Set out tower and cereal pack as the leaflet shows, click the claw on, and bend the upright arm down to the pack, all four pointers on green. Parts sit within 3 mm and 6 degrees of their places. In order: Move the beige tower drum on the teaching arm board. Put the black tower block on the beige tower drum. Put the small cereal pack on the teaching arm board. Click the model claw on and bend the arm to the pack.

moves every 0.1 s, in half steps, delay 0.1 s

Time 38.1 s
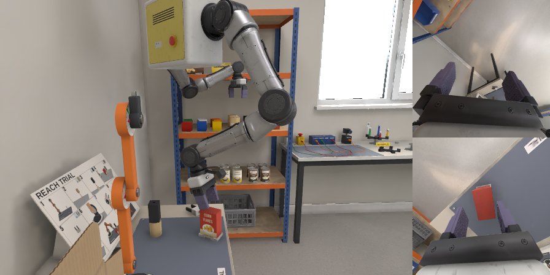C512 R502602461527595485449501414059e556518445 L551521652500600500565500424094e475504644

R468542590513512515500
R466558602513514518500
R467564606514516520500e476538562
R470566604514516520500e476536565
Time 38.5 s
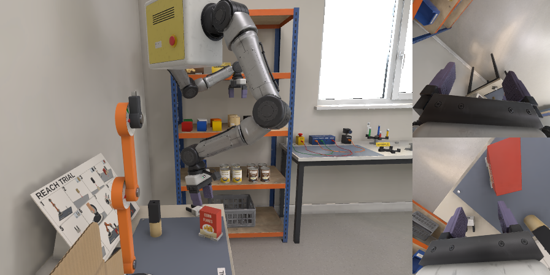C512 R495611480515599491441502419062e551525456 L550521652500600500565500424094e475504644

R470562598514514520500e473532562
R473550577510510518500
R484534555507508512500
R492516528
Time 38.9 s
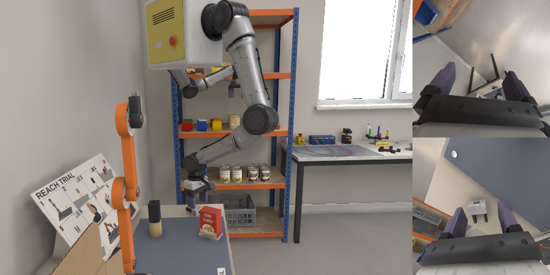C512 R489624499501600499433500425062e546530467 L550521653500600500565500424094e475504645

R496504508
R499500498
hold
hold
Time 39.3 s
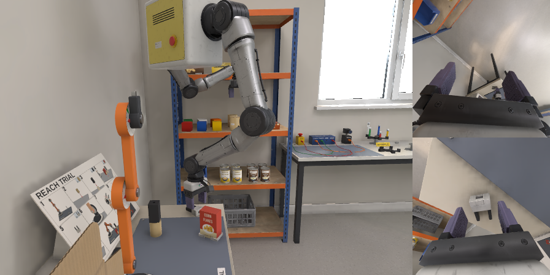C512 R489625501500600500432500426062e545531467 L551521652500600500565500424094e475504644

R500524500498500501500
R502546499498500501486
R501544502
R500530500
